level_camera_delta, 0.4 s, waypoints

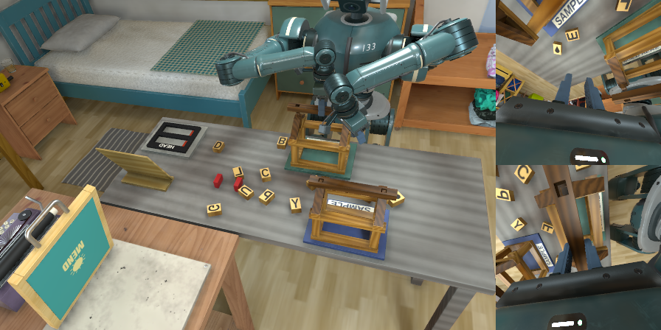R 162 760 993, 0 100 1, 33 0 94, 24. L 241 737 818, 36 92 13, -35 0 94, 25. Base. Camera 1001, -8 70 70, 99 12 0

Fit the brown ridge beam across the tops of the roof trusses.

R500504499500500499476 L500500500500500500500 B500500500
